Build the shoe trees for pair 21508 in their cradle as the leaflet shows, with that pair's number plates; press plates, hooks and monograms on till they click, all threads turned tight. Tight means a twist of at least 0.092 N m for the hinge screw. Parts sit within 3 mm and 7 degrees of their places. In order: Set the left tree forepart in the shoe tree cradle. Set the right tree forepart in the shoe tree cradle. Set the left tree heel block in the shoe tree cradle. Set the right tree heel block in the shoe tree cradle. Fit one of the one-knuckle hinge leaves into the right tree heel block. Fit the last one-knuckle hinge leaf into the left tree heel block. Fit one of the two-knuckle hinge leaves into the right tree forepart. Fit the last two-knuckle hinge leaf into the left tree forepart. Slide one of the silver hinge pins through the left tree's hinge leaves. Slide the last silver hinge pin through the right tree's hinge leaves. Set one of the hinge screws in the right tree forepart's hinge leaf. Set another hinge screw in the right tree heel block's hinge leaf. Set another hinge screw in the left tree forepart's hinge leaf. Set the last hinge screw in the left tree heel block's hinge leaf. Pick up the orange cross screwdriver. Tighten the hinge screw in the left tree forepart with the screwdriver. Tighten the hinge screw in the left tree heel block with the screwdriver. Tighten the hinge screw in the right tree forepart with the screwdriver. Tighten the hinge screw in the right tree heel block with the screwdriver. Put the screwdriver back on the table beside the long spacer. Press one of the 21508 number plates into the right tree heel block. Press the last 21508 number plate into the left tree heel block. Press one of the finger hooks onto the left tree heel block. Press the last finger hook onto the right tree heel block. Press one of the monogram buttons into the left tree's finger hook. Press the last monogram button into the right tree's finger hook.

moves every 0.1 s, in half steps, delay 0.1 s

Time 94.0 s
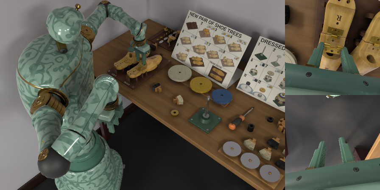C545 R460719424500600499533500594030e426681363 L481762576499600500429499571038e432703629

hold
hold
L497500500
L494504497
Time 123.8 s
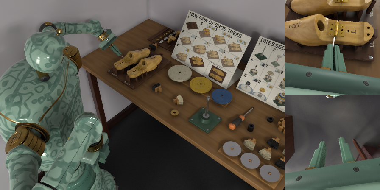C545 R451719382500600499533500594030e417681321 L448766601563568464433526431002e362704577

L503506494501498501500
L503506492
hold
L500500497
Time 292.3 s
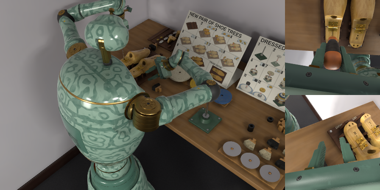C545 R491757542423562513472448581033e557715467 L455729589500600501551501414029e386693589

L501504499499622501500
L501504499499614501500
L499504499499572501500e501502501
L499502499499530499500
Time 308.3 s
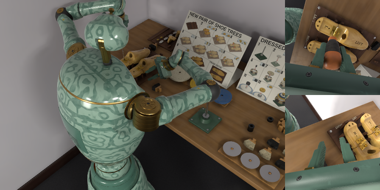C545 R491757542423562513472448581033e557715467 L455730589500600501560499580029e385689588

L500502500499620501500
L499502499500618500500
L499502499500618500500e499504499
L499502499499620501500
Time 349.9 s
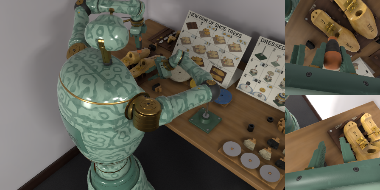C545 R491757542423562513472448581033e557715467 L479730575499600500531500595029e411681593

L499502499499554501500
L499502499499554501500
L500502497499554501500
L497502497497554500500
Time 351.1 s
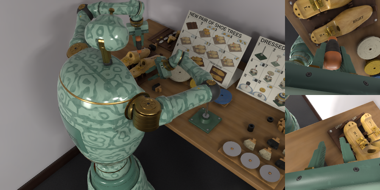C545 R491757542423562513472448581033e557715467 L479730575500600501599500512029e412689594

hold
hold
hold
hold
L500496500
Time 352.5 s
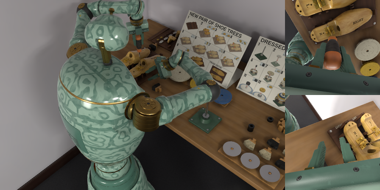C545 R491757542423562513472448581033e557715467 L479728575499600501597500523029e412687594

L497494497500464500500
L497498497500446500500
L496498496500432500500
L495498494500426500500
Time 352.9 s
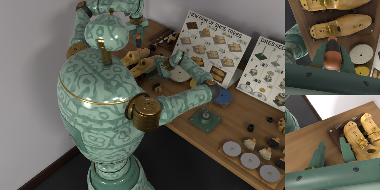C545 R491757542423562513472448581033e557715467 L479727574499600501589500546029e411684594

L495498494500420500500
L495498494500420500500
L495496494499420501500
L495496494499418501500
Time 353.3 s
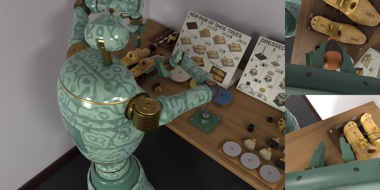C545 R491757542423562513472448581033e557715467 L478727573499600501550500587029e410680592

L495498494500418500500
L495498494500420500500
L496498496500420500500
L497496494500420500500
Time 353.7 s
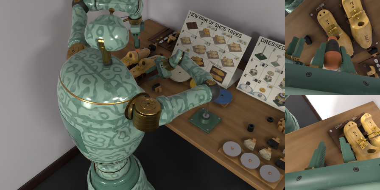C545 R491757542423562513472448581033e557715467 L477726572499600500492500600029e408676591

L496496493500420500500
L495498494500418500500
L495498494501418499500
L496498496501418499500
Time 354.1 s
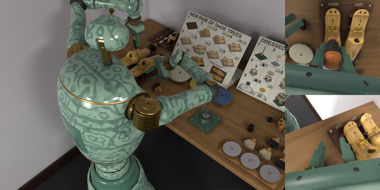C545 R491757542423562513472448581033e557715467 L476726571499600499438500578029e407672589

L496496496500420500500
L496498496500424500500
L496498496500430500500
L496498496500442500500e496492496
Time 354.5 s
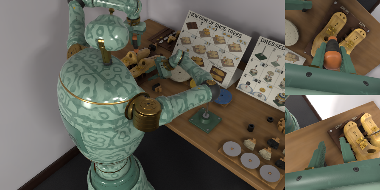C545 R491757542423562513472448581033e557715467 L476726571499600500405499530029e406667587

L496498496500458500500
L497498497500478500500e501504501
hold
L500498500500498500500
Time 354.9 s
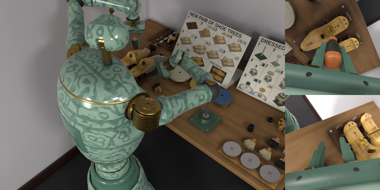C545 R491757542423562513472448581033e557715467 L475726570499600500400499499029e405666586

hold
L499500499
L499506499
L499512501501500499500
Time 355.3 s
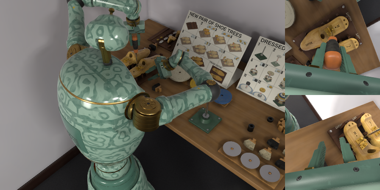C545 R491757542423562513472448581033e557715467 L475726570499600500400499498029e406666586

L499514501
L499512499500508500500
L499506499500548500500
L500506500500588500500
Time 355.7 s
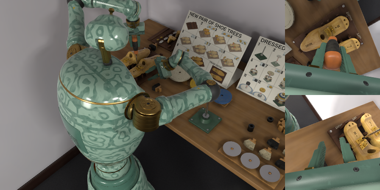C545 R491757542423562513472448581033e557715467 L475728570500600500400500504029e405668587

L500506500500584500500
L500506500500558500500
L499506499500544500500
L500506500500542500500
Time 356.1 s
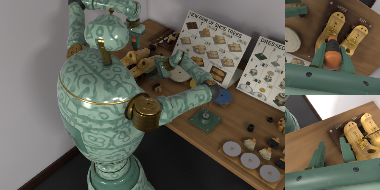C545 R491757542423562513472448581033e557715467 L475728570500600500415500553029e406672589

L500506500500540500500
L500506500500544500500
L499506499500572500500
L497506500500596500500
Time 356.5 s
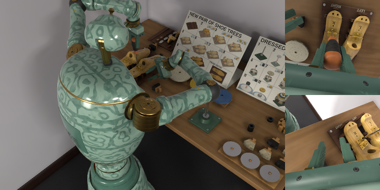C545 R491757542423562513472448581033e557715467 L475728570499600500437499578029e406674590

L499506501500586500500
L500504500500560500500
L500504500500544500500
L499504499500540500500
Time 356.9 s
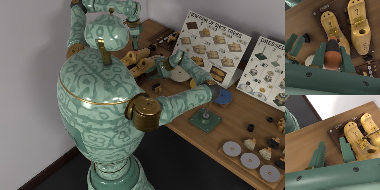C545 R491757542423562513472448581033e557715467 L475728570499600500487500599029e407678591

L499504499500540500500
L500498500500490500500
hold
hold
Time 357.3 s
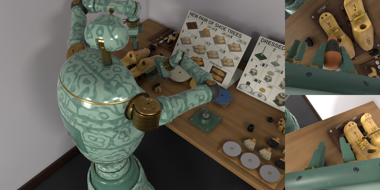C545 R491757542423562513472448581033e557715467 L475728570499600500494500600029e407679592

hold
hold
L499496499
L499494499
L500492500
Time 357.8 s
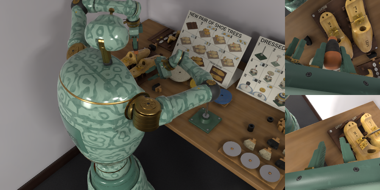C545 R491757542423562513472448581033e557715467 L475728570499600500493500600029e407679592

L500492500
L499494499
L499496499
hold
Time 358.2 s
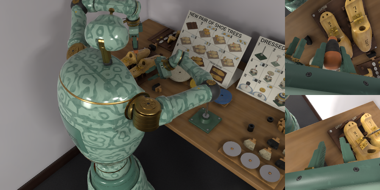C545 R491757542423562513472448581033e557715467 L475727570499600500493500600029e407678591

hold
L500490500
L500484500500498500500
L500488497500484500500
L500498497500468500500
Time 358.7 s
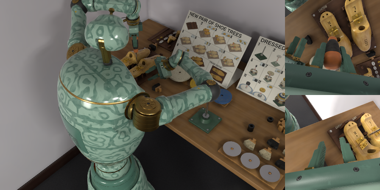C545 R491757542423562513472448581033e557715467 L475725570499600500493500600029e407677591

L499502499500452500500
L499502499500442500500
L499500499500438500500
L499500499500440500500
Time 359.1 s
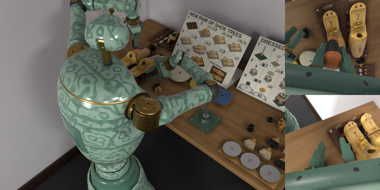C545 R491757542423562513472448581033e557715467 L475725570499600500462500592029e407675590

L499502499499450499500
L499502499499462499500
L499498499501480499500
hold
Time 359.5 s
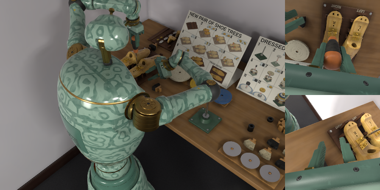C545 R491757542423562513472448581033e557715467 L475726570500600499431500572029e406673589

L500498497500498500500
hold
L500500500
hold
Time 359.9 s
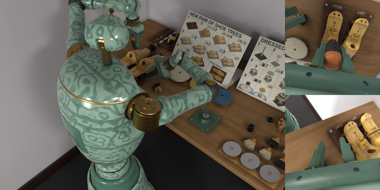C545 R491757542423562513472448581033e557715467 L475726570500600500428500569029e406672589

hold
L499506501
L499512501
L499514501
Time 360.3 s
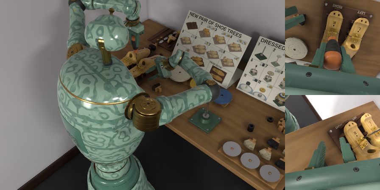C545 R491757542423562513472448581033e557715467 L475727570500600500428500570029e406673589

L499510499500508500500
L499506499500550500500
L499506499500594500500
L500506500500614500500
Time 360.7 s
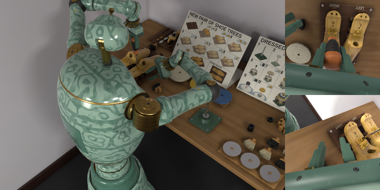C545 R491757542423562513472448581033e557715467 L475728570500600500446500584029e406675590

L499506499500620500500
L499506499500620500500
L499504499500622500500
L499504499500620500500
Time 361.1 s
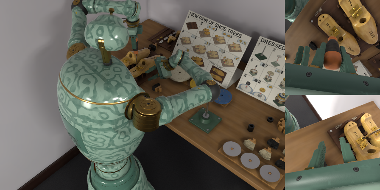C545 R491757542423562513472448581033e557715467 L475728570500600500530500595029e407680592

L499504499500620500500
L499504499500620500500
L500504500500620500500
L500504500500620500500
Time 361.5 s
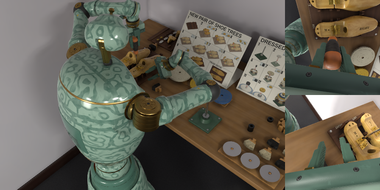C545 R491757542423562513472448581033e557715467 L475728570500600500592500539029e408686594

L499504499500622500500
L499504499500622500500
L499504499500620500500
L499504499500620500500
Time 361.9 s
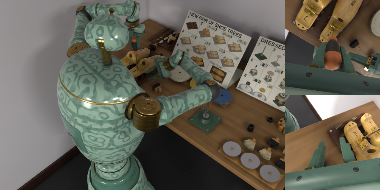C545 R491757542423562513472448581033e557715467 L475728570500600501589501454029e410692595

L499504499500620500500e503522503
L499504499499620501500e501510501
L500504500499622501500e503504500
L500504497500620500500e499506501
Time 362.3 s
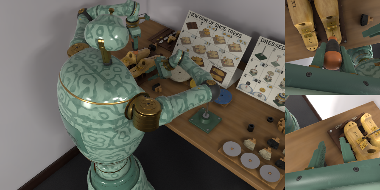C545 R491757542423562513472448581033e557715467 L475728571500600500522500402029e411695595

L500504497500620500500e503504500
L499504499500622500500e500504500
L499504499499612501500
L499504499499572501500
